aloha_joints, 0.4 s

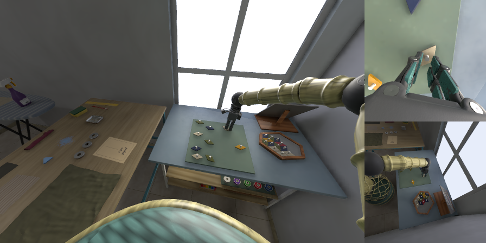R joints 112 8 42 77 128 55 -38, 858 18 43, 0 0 -100, 100 -7 0, 23. Torso joints 614. Camera 125 37 670, 67 33 -67, 45 -89 0
[1.948, 0.132, 0.725, 1.347, 2.229, 0.967, -0.661, 0.20, 0.614]

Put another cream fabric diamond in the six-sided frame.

[1.946, 0.132, 0.726, 1.346, 2.228, 0.967, -0.661, 0.00, 0.614]
